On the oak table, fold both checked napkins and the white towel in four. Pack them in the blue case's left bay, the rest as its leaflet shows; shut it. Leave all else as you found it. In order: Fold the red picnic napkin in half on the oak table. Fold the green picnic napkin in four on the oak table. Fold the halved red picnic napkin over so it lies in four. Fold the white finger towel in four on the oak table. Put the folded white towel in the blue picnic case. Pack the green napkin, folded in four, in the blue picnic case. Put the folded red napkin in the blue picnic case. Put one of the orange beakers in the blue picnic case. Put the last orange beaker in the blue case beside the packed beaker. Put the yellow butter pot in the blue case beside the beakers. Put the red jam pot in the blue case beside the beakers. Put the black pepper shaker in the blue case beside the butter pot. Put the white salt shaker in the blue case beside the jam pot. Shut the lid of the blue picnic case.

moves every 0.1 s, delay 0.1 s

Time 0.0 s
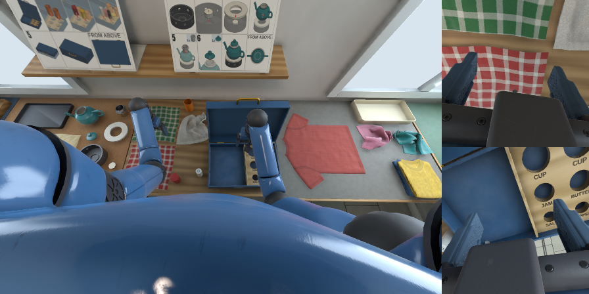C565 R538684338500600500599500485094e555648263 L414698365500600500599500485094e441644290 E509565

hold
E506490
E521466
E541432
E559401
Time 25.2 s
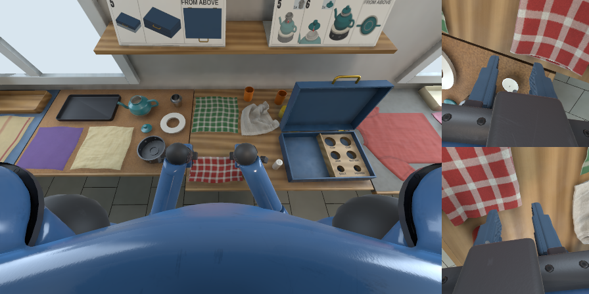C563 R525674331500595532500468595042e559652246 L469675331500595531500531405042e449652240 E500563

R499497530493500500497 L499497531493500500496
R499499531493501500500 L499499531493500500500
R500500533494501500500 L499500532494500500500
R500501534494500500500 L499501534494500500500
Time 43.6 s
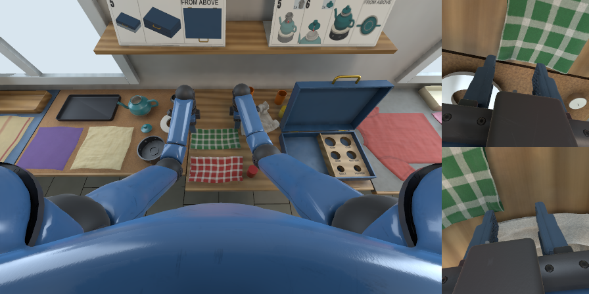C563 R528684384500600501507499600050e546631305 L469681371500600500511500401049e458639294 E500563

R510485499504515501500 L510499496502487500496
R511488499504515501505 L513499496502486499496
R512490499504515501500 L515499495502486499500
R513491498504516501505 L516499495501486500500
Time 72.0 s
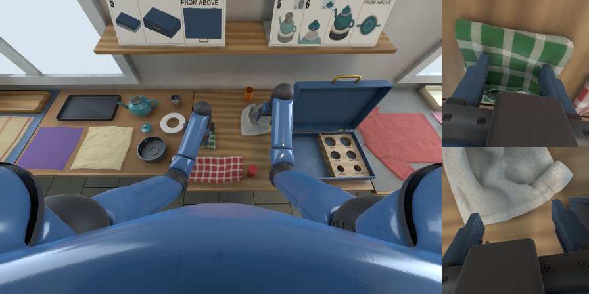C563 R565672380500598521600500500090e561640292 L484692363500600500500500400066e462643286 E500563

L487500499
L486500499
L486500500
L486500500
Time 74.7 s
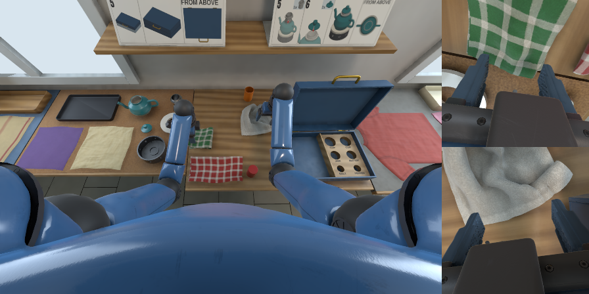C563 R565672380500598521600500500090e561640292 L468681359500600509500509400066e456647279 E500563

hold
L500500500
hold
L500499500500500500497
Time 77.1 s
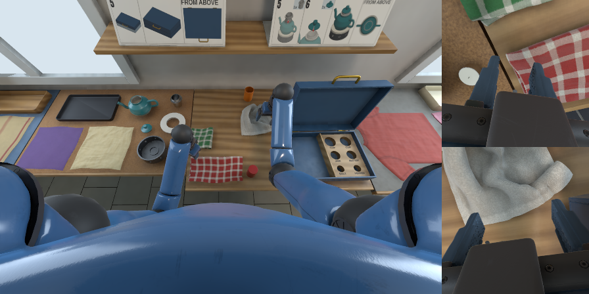C563 R565672380500598521600500500090e561640292 L469683331498600509588506452041e452652253 E500563

L501506488498485499500
L501507488498484499500
L500507489498484498500
L500507490498485498497
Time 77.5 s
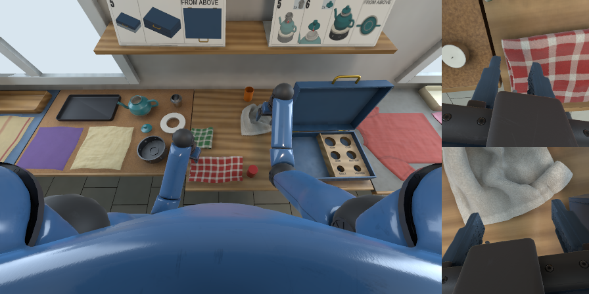C563 R565672380500598521600500500090e561640292 L469686326498600506597503474038e451652249 E500563

L501507490498485499500
L501508490497485499500
L500507492498488499500
L500505494499491499500
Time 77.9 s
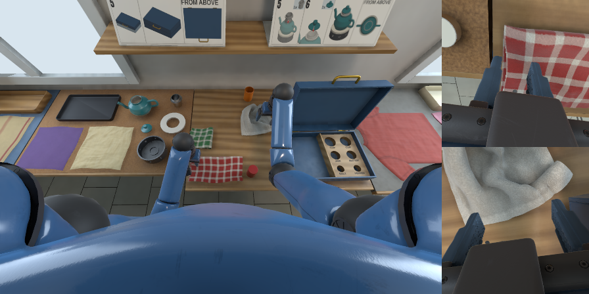C563 R565672380500598521600500500090e561640292 L469690322499600502600501495035e451652247 E500563

hold
hold
hold
L501501498499500500500
L502503496
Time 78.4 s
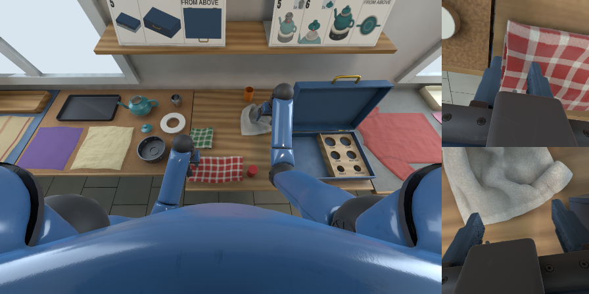C563 R565672380500598521600500500090e561640292 L470691321500600501600500499035e450652246 E500563

L503505494
L504506494499499499500
L503507496
L501508498499500499500
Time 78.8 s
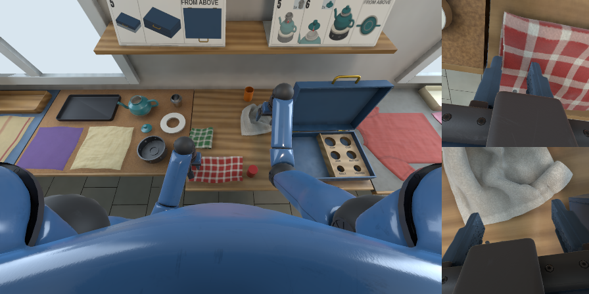C563 R565672380500598521600500500090e561640292 L471693319500600500600500500035e450652244 E500563

L500507499
L500505500
L500503500
hold
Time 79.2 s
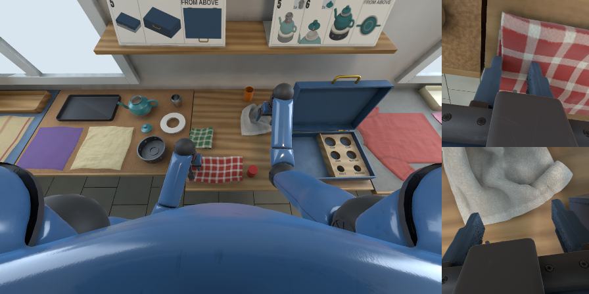C563 R565672380500598521600500500090e561640292 L471696319501600499600499500035e450652244 E500563

L500500500500500500497
L500499500500500500508
hold
hold
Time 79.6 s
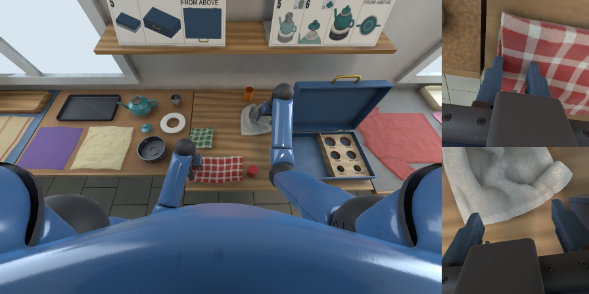C563 R565672380500598521600500500090e561640292 L471695319501600499600499500033e450652244 E500563

L500500500
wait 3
L500501500
L500502500
hold
L500501500
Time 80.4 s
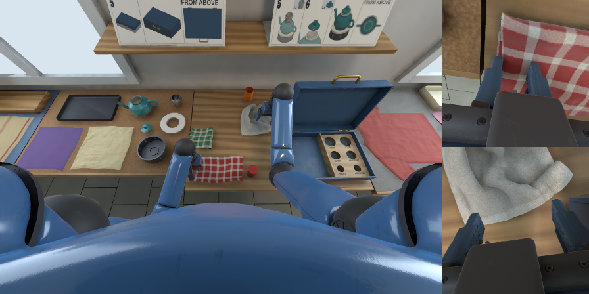C563 R565672380500598521600500500090e561640292 L471696319501600499600499500033e450652244 E500563

hold
L500502500
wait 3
L500502500500500500496
L501502500
L502502500500500499490
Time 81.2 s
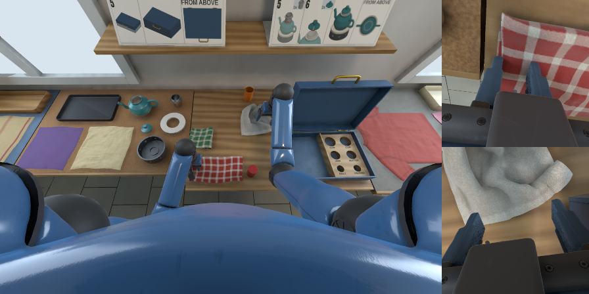C563 R565672380500598521600500500090e561640292 L471696319500600500600500500033e450652244 E500563

L503502500500500499490
L503502499
L503502499500500500497
L503502499500500500493
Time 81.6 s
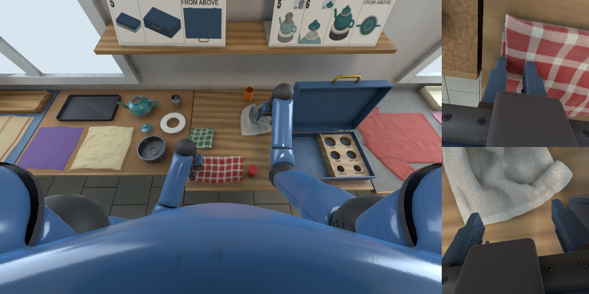C563 R565672380500598521600500500090e561640292 L472696319501600500600499500024e450652244 E500563

L503502499
L503502500499501499490
L503502500
L503503500500500500493
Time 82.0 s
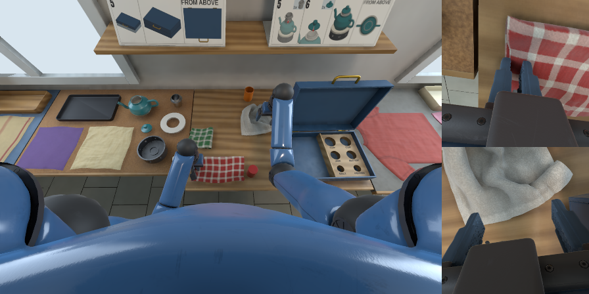C563 R565672380500598521600500500090e561640292 L473696319501600500600499500014e450652244 E500563

L504503499
L504502499
L504502499499500499495
hold
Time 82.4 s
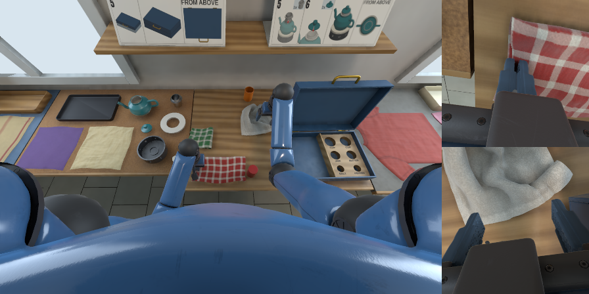C563 R565672380500598521600500500090e561640292 L474696319501600500600499500000e450652245 E500563

L502503500
L501503500500500500500
hold
hold
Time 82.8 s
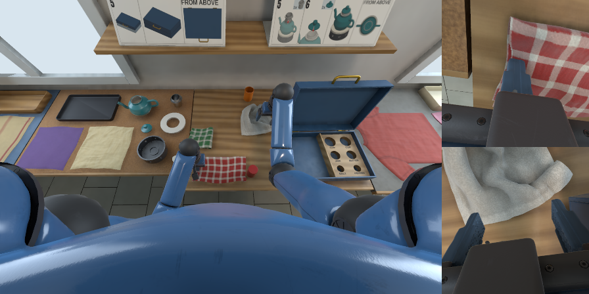C563 R565672380500598521600500500090e561640292 L475696319501600500600499500000e450652245 E500563

hold
L500500499
L500498499500501500512
L501496499
L503495499500500500531
L506496499
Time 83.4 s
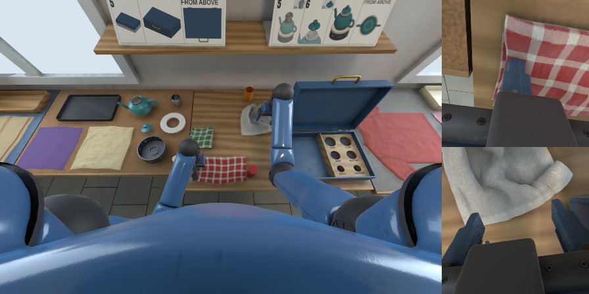C563 R565672380500598521600500500090e561640292 L475695319501600500600499500001e450652245 E500563

L508498498500500500539
L509499497
L507499498
L504500499
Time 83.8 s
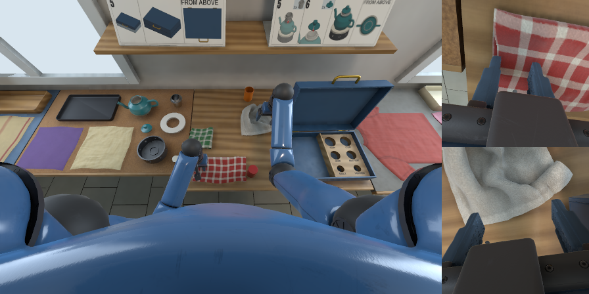C563 R565672380500598521600500500090e561640292 L479694318500600500600500500040e450652245 E500563

hold
hold
hold
L497499500
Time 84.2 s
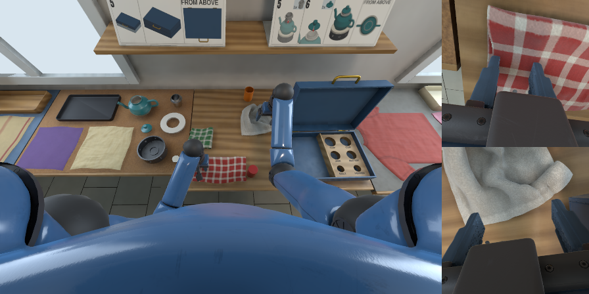C563 R565672380500598521600500500090e561640292 L479694318501600500600499500040e450652245 E500563

L494499501
L494500501
L495501501
L497503500
